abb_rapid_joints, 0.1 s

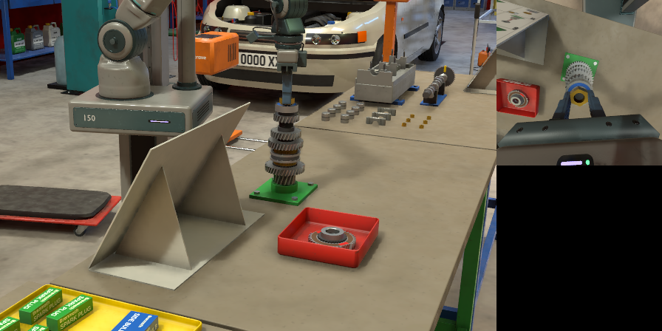R joints -85 36 -30 93 21 57 134, 297 491 1048, 0 1 -100, -100 -7 0, 31. Torso joints 592. Base. Camera 2010 658 1420, -94 -14 -30, -15 99 1
MoveAbsJ [-84.8,35.8,-29.8,92.6,20.7,57.0,134.5], vmax, fine, tool0;
g_MoveTo 31.2;
Set_torso [592.0];
Set_base [0.0,0.0,0.0];

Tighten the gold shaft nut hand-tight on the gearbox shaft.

MoveAbsJ [-84.3,36.0,-29.5,92.2,21.0,57.5,134.1], vmax, fine, tool0;
g_MoveTo 0.2;
Set_base [0.1,0.1,0.0];
